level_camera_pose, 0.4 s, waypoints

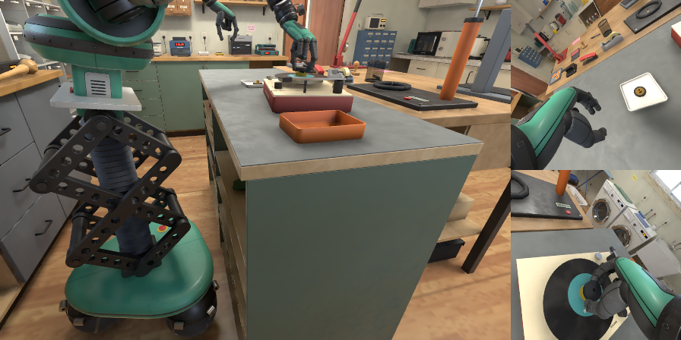R 155 89 896, 0 100 0, 71 1 -70, 36, tips 16 19 124, 24 69 126, 6 69 125, -10 40 65, -21 39 59. L -123 8 1249, -1 100 -1, -88 -1 -47, 35, tips 15 -22 124, 24 -72 125, 6 -72 125, -10 -40 66, -21 -39 60. Base. Camera 1057, 1 47 88, 100 -1 0
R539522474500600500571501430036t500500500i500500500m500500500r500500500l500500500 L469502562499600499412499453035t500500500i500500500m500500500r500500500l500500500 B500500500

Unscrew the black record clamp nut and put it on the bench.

R539523474499600501599501510018t501530492i498484496m499486496r500500496l501501496
